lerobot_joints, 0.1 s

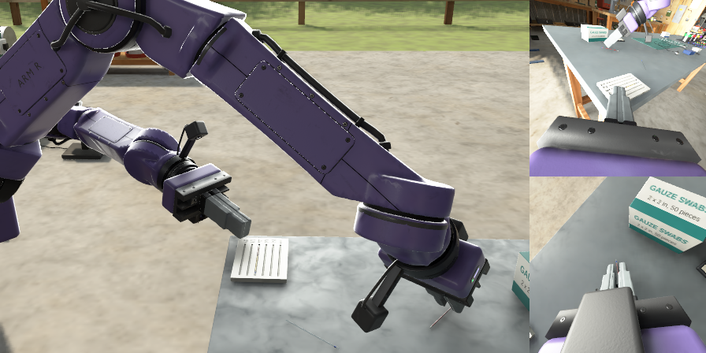R joints 153 36 -58 81 74 -63 -85, 424 -701 24, 64 4 -77, 6 -100 0, 9. L joints 72 -18 90 75 46 19 17, 353 -407 27, 7 -97 -25, -100 -7 0, 0. Torso joints 596. Camera -102 -956 411, 62 68 -40, 74 -68 -1
{"right_j1.pos": 153.2, "right_j2.pos": 36.0, "right_j3.pos": -58.4, "right_j4.pos": 81.3, "right_j5.pos": 74.0, "right_j6.pos": -62.7, "right_j7.pos": -85.4, "right_grip.pos": 9, "left_j1.pos": 72.4, "left_j2.pos": -17.7, "left_j3.pos": 90.5, "left_j4.pos": 74.9, "left_j5.pos": 45.9, "left_j6.pos": 19.3, "left_j7.pos": 17.3, "left_grip.pos": 0, "t1.pos": 595.9}

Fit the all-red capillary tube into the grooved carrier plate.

{"right_j1.pos": 152.9, "right_j2.pos": 36.3, "right_j3.pos": -58.1, "right_j4.pos": 81.3, "right_j5.pos": 74.0, "right_j6.pos": -62.3, "right_j7.pos": -85.6, "right_grip.pos": 10, "left_j1.pos": 72.2, "left_j2.pos": -18.0, "left_j3.pos": 90.5, "left_j4.pos": 74.4, "left_j5.pos": 45.7, "left_j6.pos": 19.2, "left_j7.pos": 17.3, "left_grip.pos": 0, "t1.pos": 595.9}
